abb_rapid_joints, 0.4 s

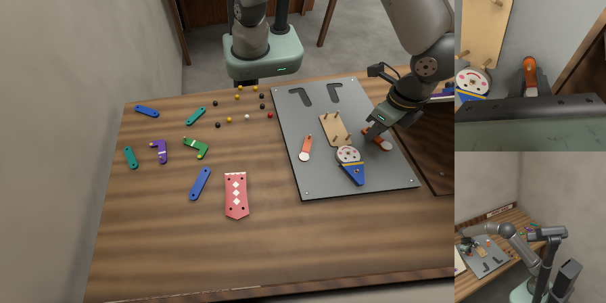R joints -24 37 1 86 -1 58 -2, 567 249 32, 0 0 -100, -47 88 0, 19. Torso joints 382. Camera 853 -127 517, -51 -3 -86, 10 99 -9
MoveAbsJ [-24.4,36.5,1.3,85.6,-0.7,57.7,-2.0], vmax, fine, tool0;
g_MoveTo 18.9;
Set_torso [381.8];

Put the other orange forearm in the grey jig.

MoveAbsJ [-24.4,36.8,1.2,85.8,-0.7,57.1,-1.8], vmax, fine, tool0;
g_MoveTo 0.0;
